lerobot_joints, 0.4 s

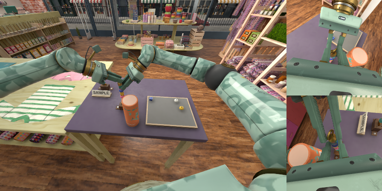R joints 86 25 -81 73 -83 77 -79, 533 -5 1149, -9 71 -70, 99 13 1, 22. L joints 93 33 -88 88 -72 53 -55, 533 5 1195, 11 -80 -58, -99 -14 0, 20. Torso joints 431. Base. Camera 118 -18 1472, 70 -16 -70, -23 -97 0
{"right_j1.pos": 86.2, "right_j2.pos": 24.6, "right_j3.pos": -80.9, "right_j4.pos": 72.8, "right_j5.pos": -82.9, "right_j6.pos": 77.3, "right_j7.pos": -79.1, "right_grip.pos": 20, "left_j1.pos": 92.7, "left_j2.pos": 33.3, "left_j3.pos": -88.0, "left_j4.pos": 87.5, "left_j5.pos": -72.3, "left_j6.pos": 53.3, "left_j7.pos": -55.1, "left_grip.pos": 18, "t1.pos": 431.1, "forward.pos": 0.0, "left.pos": 0.0, "turn_left.pos": 0.0}

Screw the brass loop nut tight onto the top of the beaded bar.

{"right_j1.pos": 86.2, "right_j2.pos": 24.6, "right_j3.pos": -80.9, "right_j4.pos": 72.7, "right_j5.pos": -82.9, "right_j6.pos": 77.3, "right_j7.pos": -79.1, "right_grip.pos": 20, "left_j1.pos": 101.4, "left_j2.pos": 36.5, "left_j3.pos": -99.8, "left_j4.pos": 102.3, "left_j5.pos": -96.8, "left_j6.pos": 33.5, "left_j7.pos": -3.7, "left_grip.pos": 0, "t1.pos": 431.1, "forward.pos": -0.1, "left.pos": 0.1, "turn_left.pos": 0.0}
